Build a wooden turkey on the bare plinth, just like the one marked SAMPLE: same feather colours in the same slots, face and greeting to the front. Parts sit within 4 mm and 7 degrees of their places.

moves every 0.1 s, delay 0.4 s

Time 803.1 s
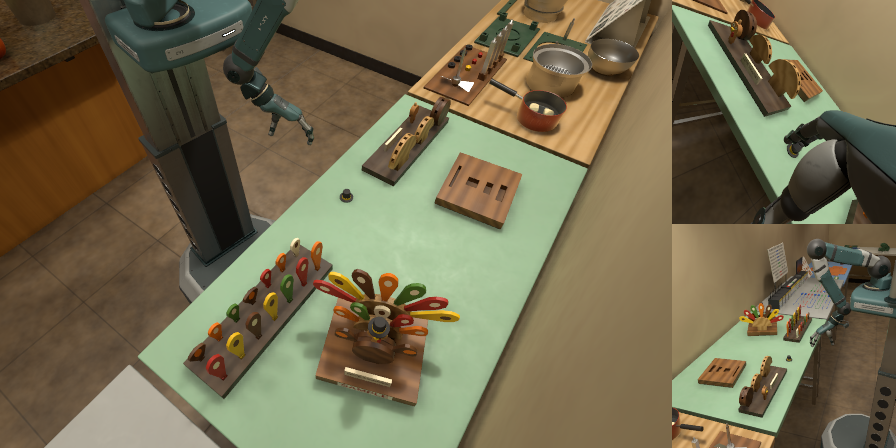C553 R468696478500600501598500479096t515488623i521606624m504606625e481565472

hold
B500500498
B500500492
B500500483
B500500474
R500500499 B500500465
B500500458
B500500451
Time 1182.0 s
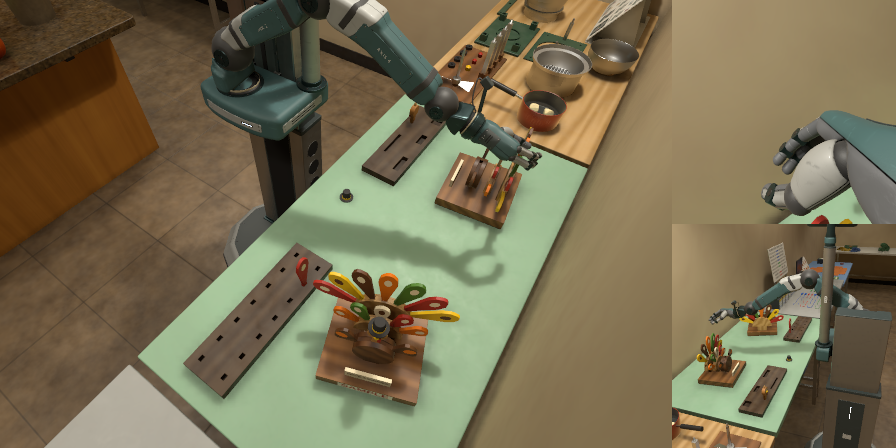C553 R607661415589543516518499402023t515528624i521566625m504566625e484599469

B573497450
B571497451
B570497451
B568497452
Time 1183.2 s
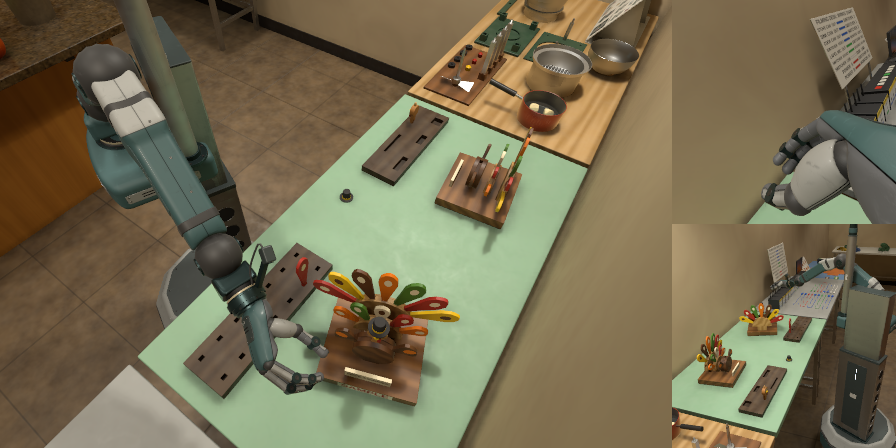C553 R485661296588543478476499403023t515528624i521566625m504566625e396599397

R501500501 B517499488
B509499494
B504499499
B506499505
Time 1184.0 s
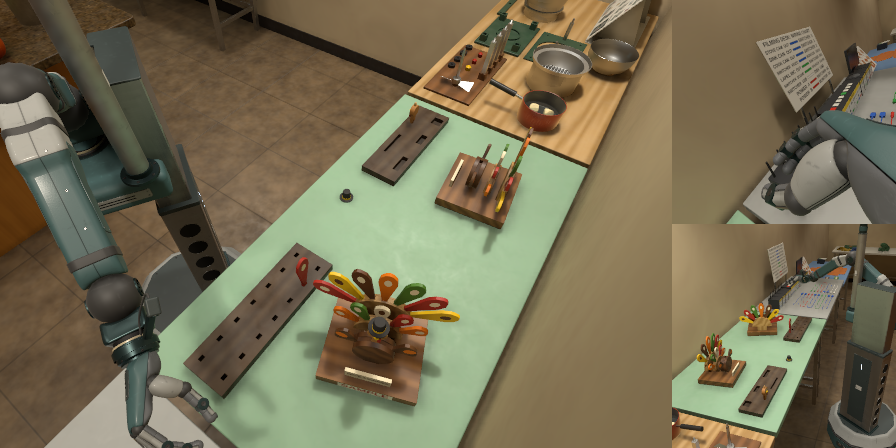C553 R454661279586543471469499405023t515528624i521566625m504566625e376599387

R500500501 B539502552
R501500501 B545502559
B552503564
B556504570
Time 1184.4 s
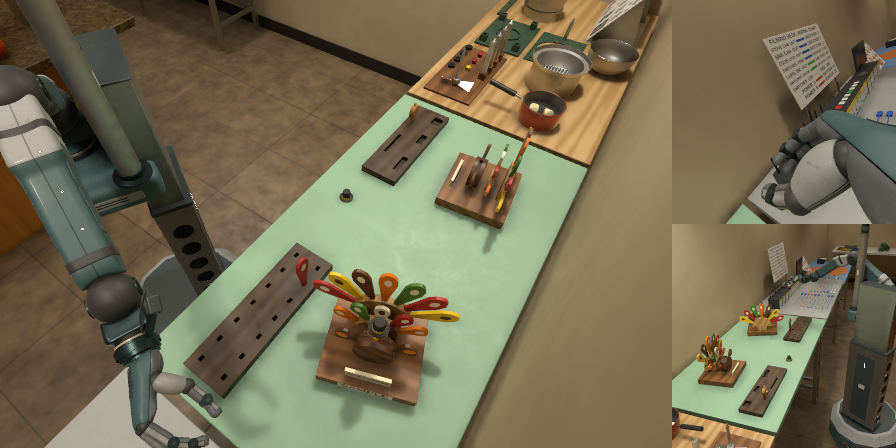C553 R456661281587543477474499403023t515528624i521566625m504566625e371599384

B561505575
B564505577
R501500501 B567506580
B570506583
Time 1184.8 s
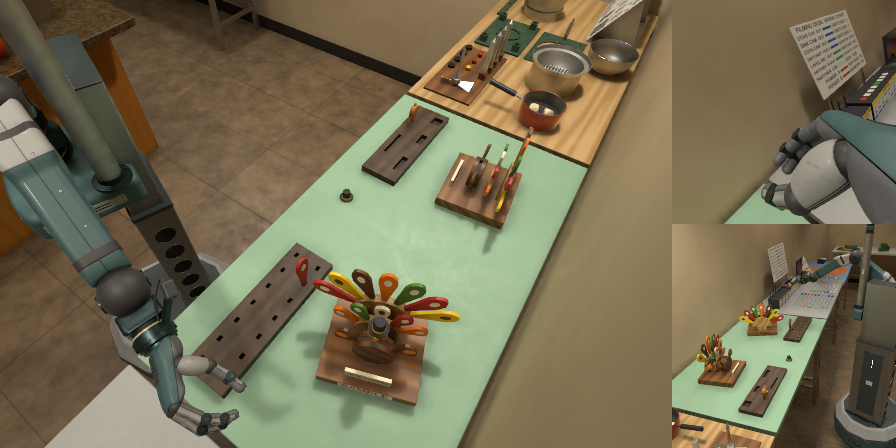C553 R466661292590543492491499400023t515528624i521566625m504566625e364599378

B572506583
R500500499500500500500 B572507584
B573507585
B572507581
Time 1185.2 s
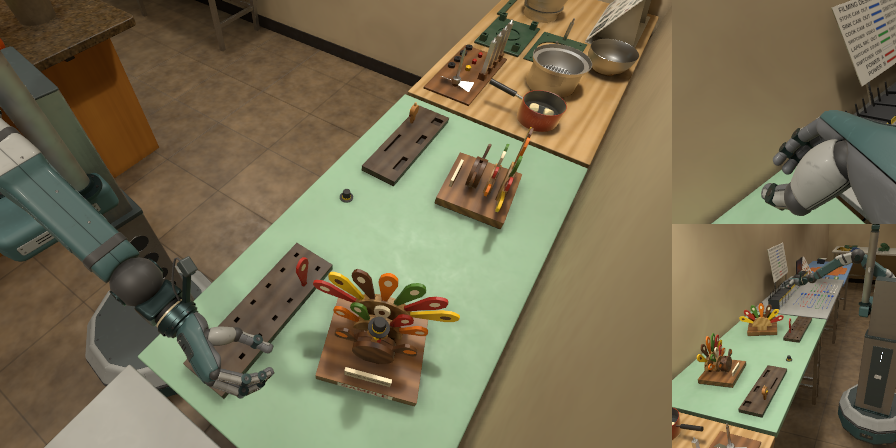C553 R476661308589543513515499401023t515528624i521566625m504566625e357599369

B571506579
B569506577
B566506574
B563505571
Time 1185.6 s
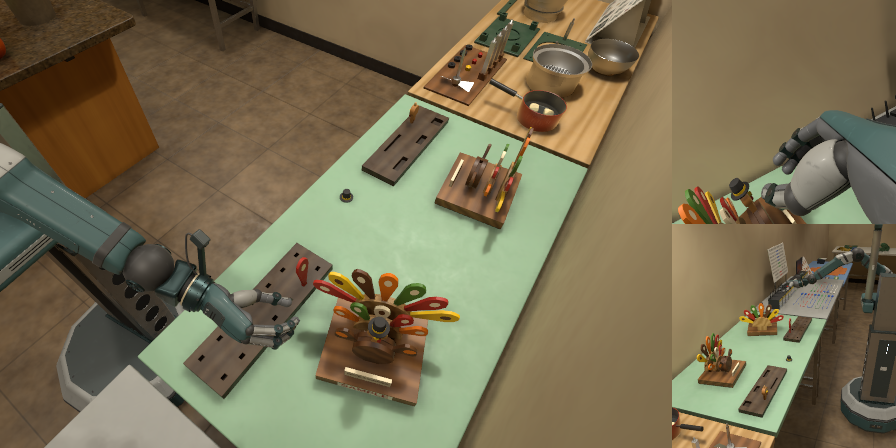C553 R482661328583543535539499408023t515528624i521566625m504566625e351599356

R500500500 B559505566
B554504561
B550504555
B544503549
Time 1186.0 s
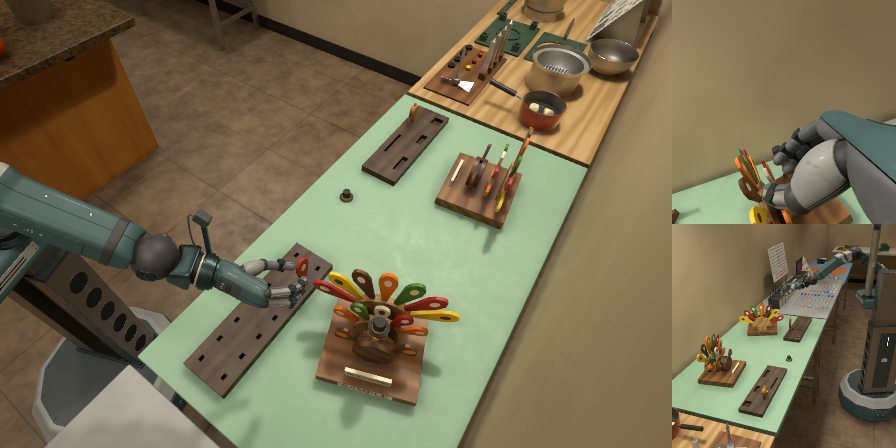C553 R483661347572543554560499420023t515528624i521566625m504566625e349599343

R500500499 B537503541
B531502533
B525502525
R500500499 B518501516
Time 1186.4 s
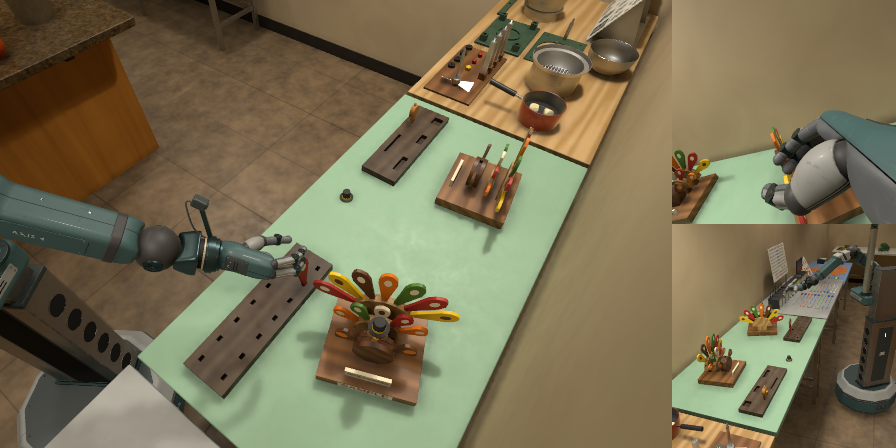C553 R480661361561543566574499432023t515528624i521566625m504566625e349599334

R500500499 B511501509
hold
R499499501500500500500
R499499501
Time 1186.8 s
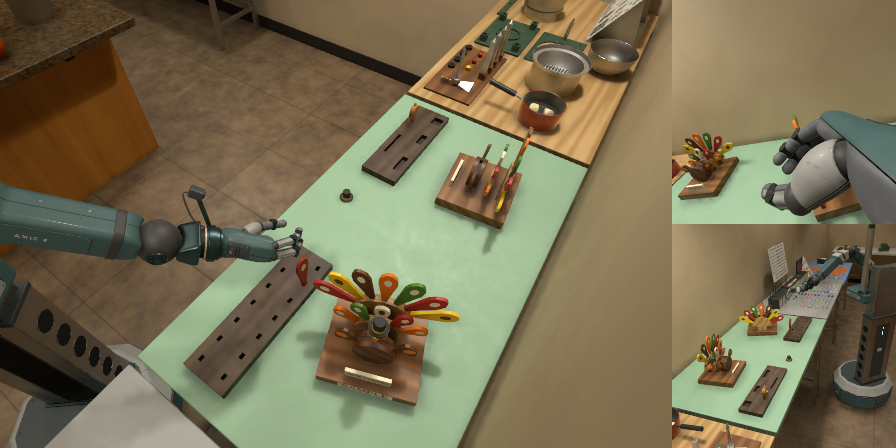C553 R478661368554543572580499440023t515528624i521566625m504566625e350599329

hold
hold
hold
hold
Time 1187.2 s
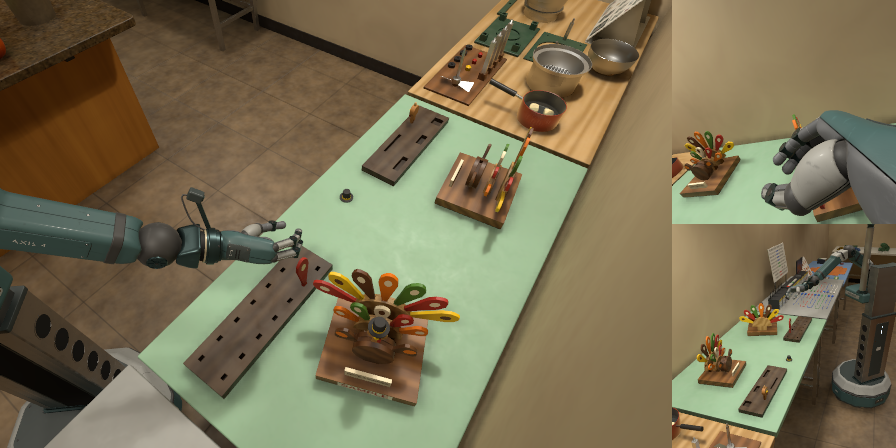C553 R478661367554543572580499440023t515528624i521566625m504566625e350599327

hold
hold
R500502500t500499500m500501500
R501515501
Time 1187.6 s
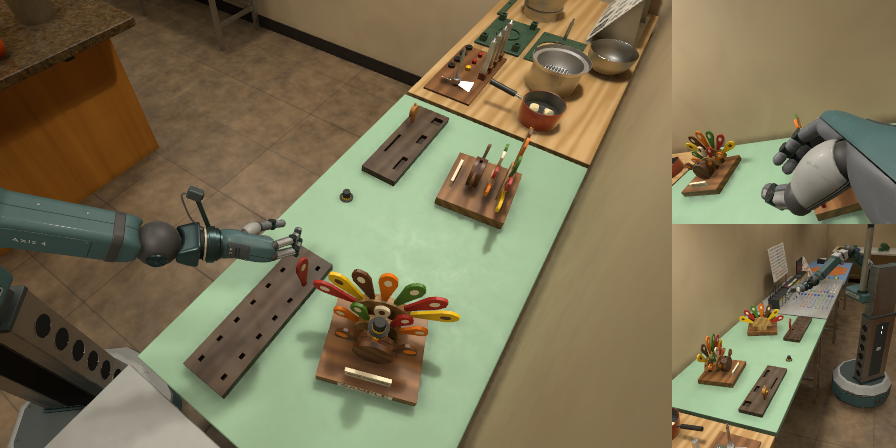C553 R478661368554543572580499441023t515528624i521566625m504566625e350599328

R502531502499500501500
R503542503
R503546503499499501500
R503547503
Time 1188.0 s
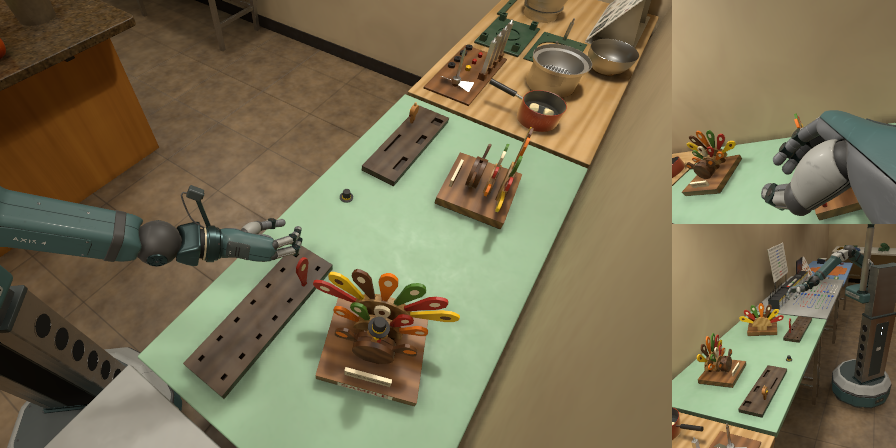C553 R478661368554543572581499441024t515527624i521566625m504566625e351600328

R503544502
R503541502
R503535503499499501500
R503528504
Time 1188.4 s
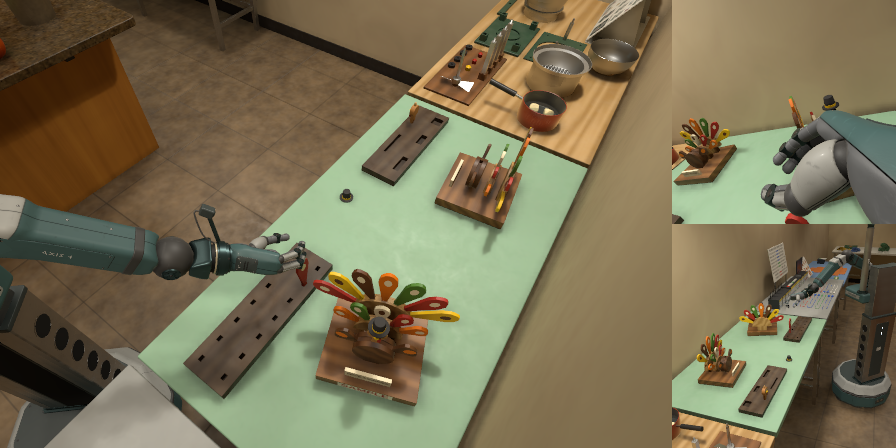C553 R479680370552545572581500441025t515527624i521566625m504567625e357611330

R504522504
R503512503
R501504501
hold
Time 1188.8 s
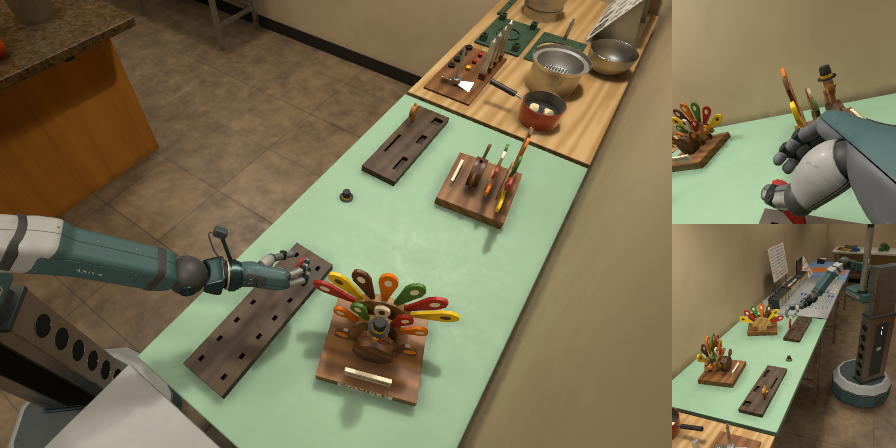C553 R481696371551546572582500442025t515527624i521566625m504567625e362622332

R499499499
Rt500504500i500496500m500495500
hold
Rt500504500i500496500m500495500
